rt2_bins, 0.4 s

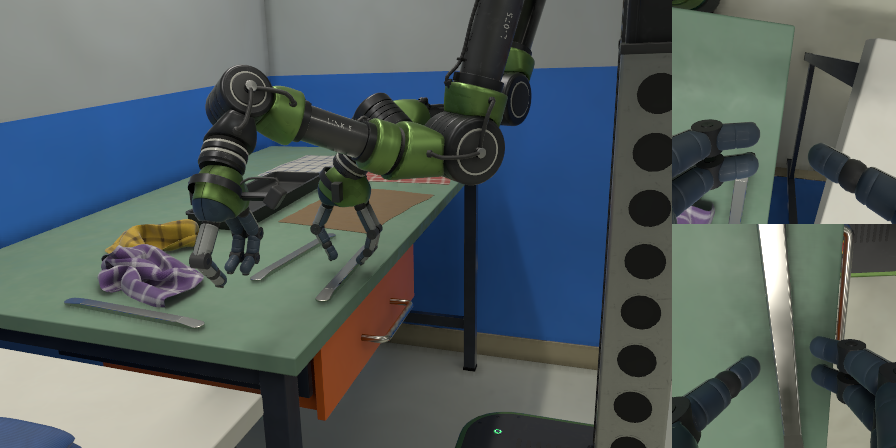R 358 272 836, 0 0 -100, -100 -5 0, 36, tips 0 -26 145, 12 27 146, -12 27 146. L 401 582 900, 0 0 -100, -4 100 0, 31, tips 0 24 129, 12 -24 131, -12 -24 131. Base. Camera -39 1265 1204, 37 -89 -28, -93 -37 -5

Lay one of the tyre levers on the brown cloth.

0 128 128 128 128 128 128 191 128 130 128 128 126 128 128 125 128 128 128 128 128 128 128 191 128 128 128 128 128 128 128 128 128 128 128 128
